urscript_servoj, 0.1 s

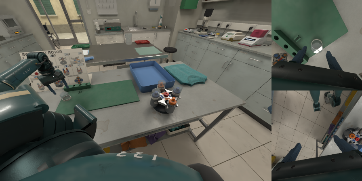R joints 138 46 -107 109 -54 97 -120, 370 -190 333, 0 0 -100, 0 100 0, 110. L joints 117 112 -105 75 -102 96 -129, 189 719 100, 1 0 -100, -100 3 -1, 66. Torso joints 312. Base. Head 35 41. Camera 98 49 488, 62 43 -66, 57 -82 0
servoj([2.4029, 0.8037, -1.8756, 1.9022, -0.9408, 1.6928, -2.0939]) # right
rq_move(0) # right
servoj([2.0359, 1.9635, -1.8342, 1.3025, -1.7797, 1.6835, -2.2537]) # left
rq_move(102) # left
set_torso([0.312])
set_base([0.000, 0.000, 0.0000])
set_head([0.6103, 0.7144])

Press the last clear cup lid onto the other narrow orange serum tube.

servoj([2.0262, 1.9696, -1.8715, 1.2969, -1.7690, 1.6376, -2.2568]) # left
set_base([0.000, 0.000, -0.0001])
set_head([0.6091, 0.7140])
